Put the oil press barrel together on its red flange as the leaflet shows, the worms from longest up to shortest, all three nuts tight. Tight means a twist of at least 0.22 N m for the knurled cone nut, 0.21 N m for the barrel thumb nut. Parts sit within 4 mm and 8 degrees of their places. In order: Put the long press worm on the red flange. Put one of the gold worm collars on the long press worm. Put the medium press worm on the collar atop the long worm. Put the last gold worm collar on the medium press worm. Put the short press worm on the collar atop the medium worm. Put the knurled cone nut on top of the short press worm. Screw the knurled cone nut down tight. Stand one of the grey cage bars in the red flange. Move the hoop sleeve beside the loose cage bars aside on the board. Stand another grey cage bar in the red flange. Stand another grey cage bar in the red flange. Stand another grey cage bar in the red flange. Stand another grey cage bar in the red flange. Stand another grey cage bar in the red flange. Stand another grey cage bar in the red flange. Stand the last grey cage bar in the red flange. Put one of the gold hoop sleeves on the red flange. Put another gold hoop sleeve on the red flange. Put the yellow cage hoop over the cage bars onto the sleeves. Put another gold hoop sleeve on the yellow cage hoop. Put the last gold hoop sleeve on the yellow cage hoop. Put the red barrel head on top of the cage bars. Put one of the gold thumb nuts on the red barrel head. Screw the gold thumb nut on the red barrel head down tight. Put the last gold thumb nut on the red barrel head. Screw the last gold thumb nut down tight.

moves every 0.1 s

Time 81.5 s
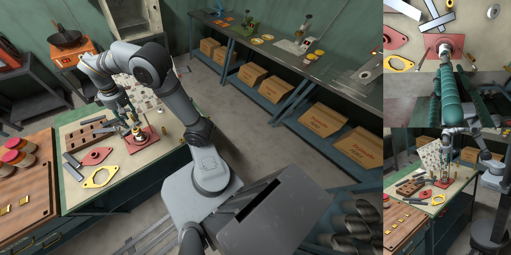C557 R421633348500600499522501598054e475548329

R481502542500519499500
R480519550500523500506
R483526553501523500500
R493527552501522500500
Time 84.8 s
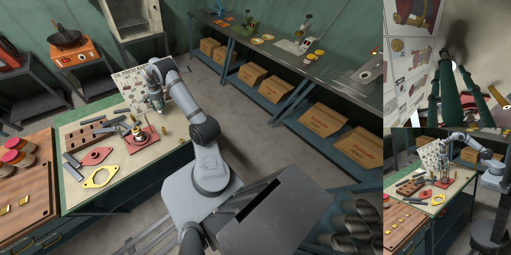C557 R443681408500600500600500504068e475577368

hold
hold
hold
hold
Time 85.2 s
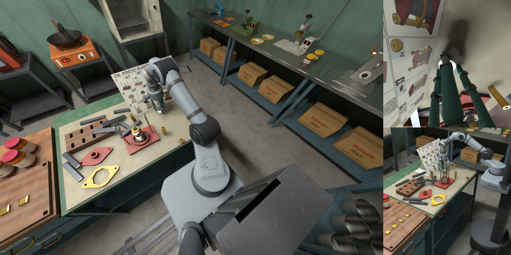C557 R443681407500600500600500504051e476577368

hold
hold
hold
hold
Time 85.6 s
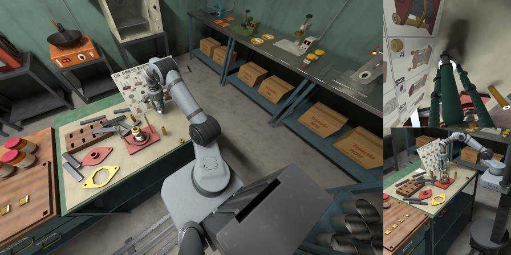C557 R443681407500600500600500504050e476577368

hold
R499492499
R496483496500500499500
R487476487
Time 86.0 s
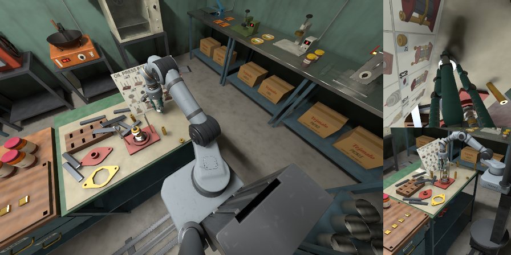C557 R442676406500600500600500504050e476575366

R477473478
R469471471
R468469467499501500500
R472467463
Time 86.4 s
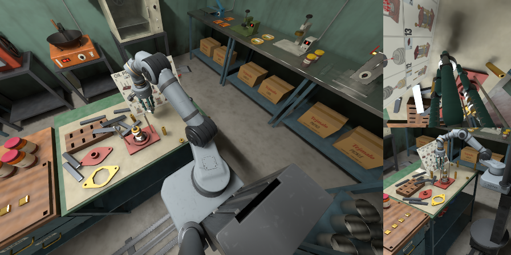C557 R429663393500600500600500503050e470568357

R478466459
R484466456
R489467454499500499500e504480472
R494467452
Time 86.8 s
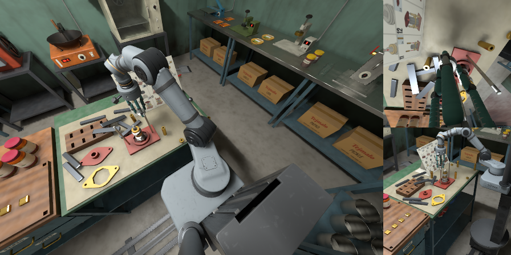C557 R423649374501600500600499503050e470558345

R498468452499501499500
R498469452
R498472454
R498479458
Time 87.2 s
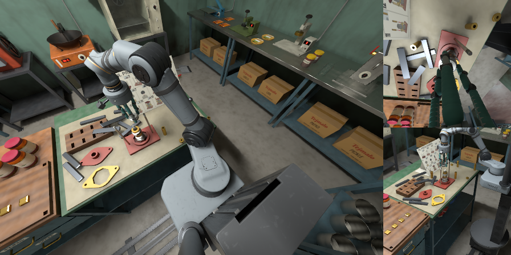C557 R422636354501600500600499503050e474549332

R498489465498501500500
R498501478
R499509491
R500508497
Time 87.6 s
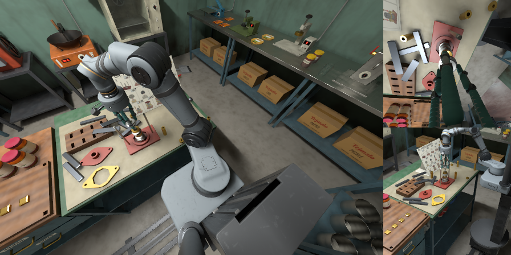C557 R422637345501600499600499502050e475547328

R500503500
hold
hold
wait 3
R501500500
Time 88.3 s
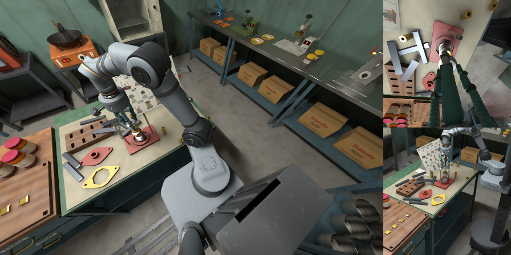C557 R422638346501600499600499502050e475547328

R501503500501500500500
R500504499501501500500
R500504499
R500504499500501501500
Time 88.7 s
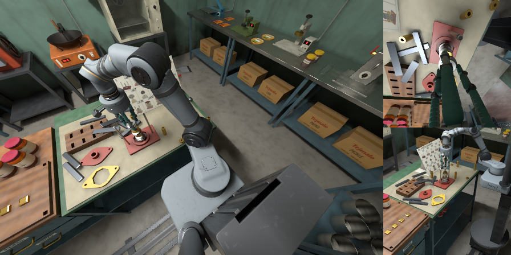C557 R422639345501600499600499501050e475548328

R500505500
R501504500
R500504500
R500504500
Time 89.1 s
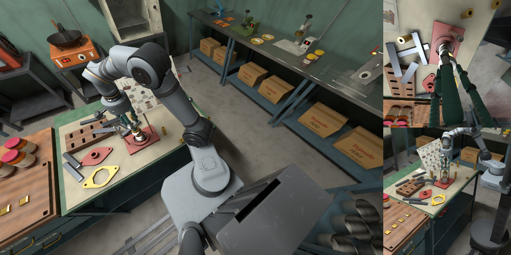C557 R422642345500600499600500500050e475548328

R500505500
R500504500
R500504500
R500504500
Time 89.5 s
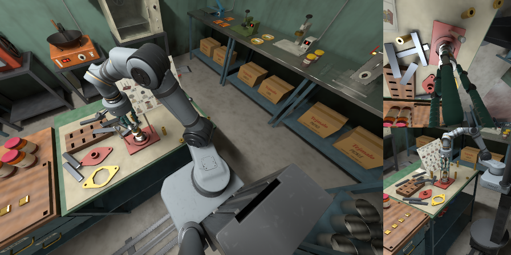C557 R422644345500600499600500500050e474548328

R500505500
R500505500
R501504500
R500503500
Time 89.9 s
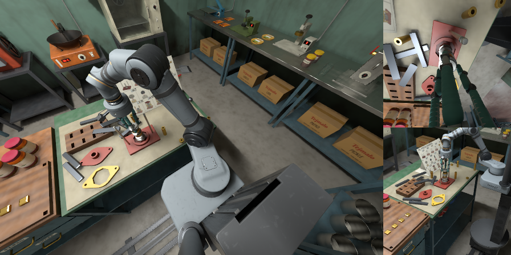C557 R422646345500600499600500500050e474549329

hold
hold
hold
R500501500
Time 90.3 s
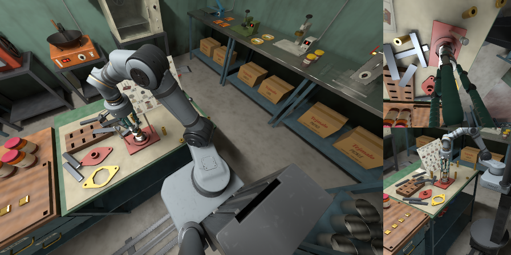C557 R422647346500600500600500500050e474549329

R500503500
R500505500
R500505500
hold
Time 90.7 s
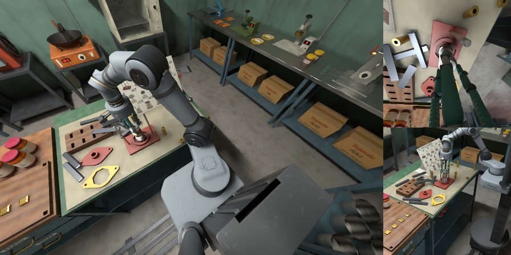C557 R422649346500600500600500500050e473549329

hold
hold
R500500500500500500514
R500500500500500500511
hold
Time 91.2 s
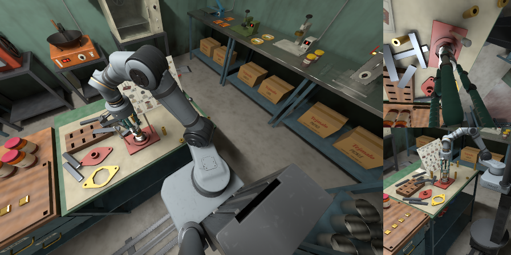C557 R422649346500600500600500500052e473550329

hold
hold
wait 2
R500499500
R500494500
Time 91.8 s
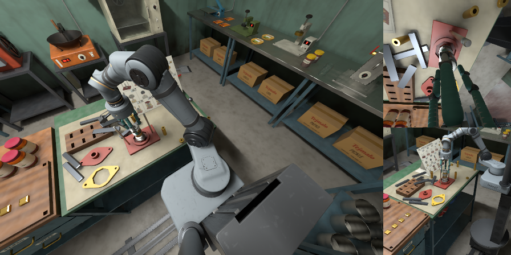C557 R422648346500600499600500500061e473550329

R500487500
R500477500
R501465500500499500500
R501454500500498501500
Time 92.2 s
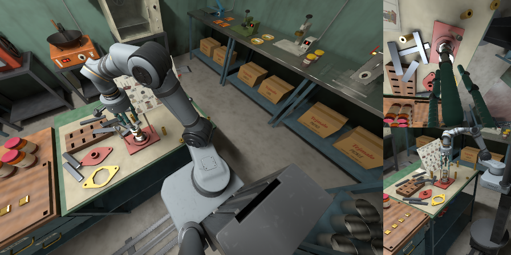C557 R422636346499600499600501501061e476547327

R501446501499498501500
R509450509499497501500
R522464522499495502500
R534484534499493504500
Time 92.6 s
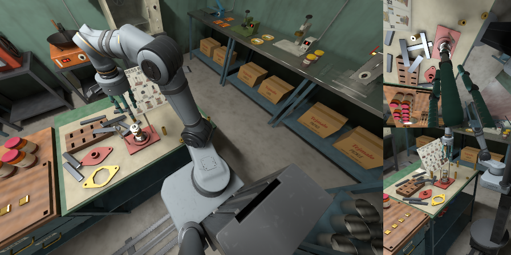C557 R427619350496600498600504506061e484543327

R540504541499493504500
R540516542499494503500
R539521541499494503500
R539521541500494504500
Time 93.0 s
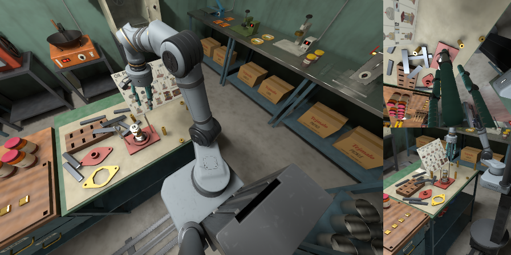C557 R445625370490599495598511517061e496543334

R540520541500494504500
R540520541500494504497
R540521541500494504500e523510525
R540521541500494504500
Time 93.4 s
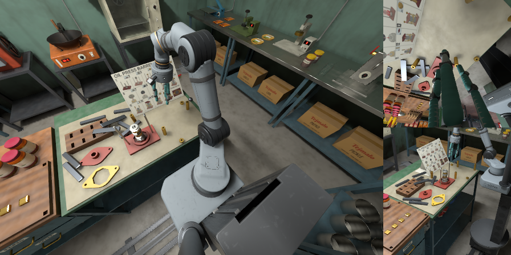C557 R460632386484599494595517525058e506546344

R540520541500494504500
R539520541500494504500
R539520540500494504500
R539520541500494504500
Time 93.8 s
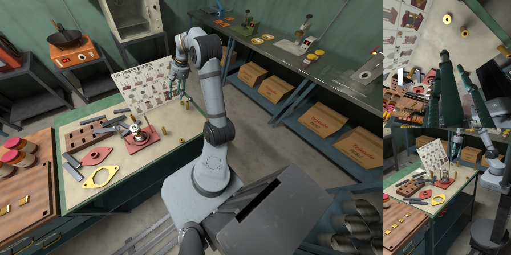C557 R477641404479597491591523533058e514553358

R540520541500494504500
R540521541501494504500
R539522540501494504500
R537525539500494504500
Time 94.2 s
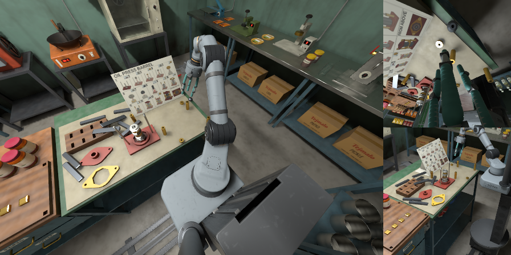C557 R496651424473595487585530542058e522566374

R534531537500494504500
R527537531501495503500
R517540522501497502500
R508535513
